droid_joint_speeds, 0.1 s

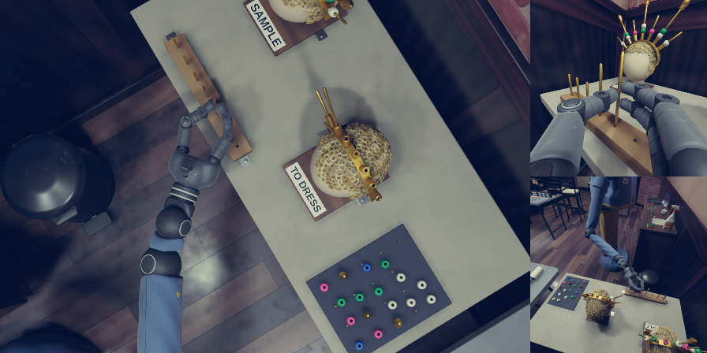R joints 0 31 -8 85 26 -5 121, 857 -635 84, 94 -35 0, -35 -94 1, 1, tips 0 -12 177, 15 12 178, -15 11 178. Torso joints 785. Base. Camera 575 -757 1520, 9 1 -100, -2 -100 -1

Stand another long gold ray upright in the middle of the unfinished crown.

[-0.05, 0.12, 0.03, 0.31, 0.15, -0.37, -0.02, 1.00, 0.000, 0.000, 0.000, 0.000, 0.000, 0.000, 0.000, 0.000, 0.000, 0.008, 0.000, 0.000, 0.00]
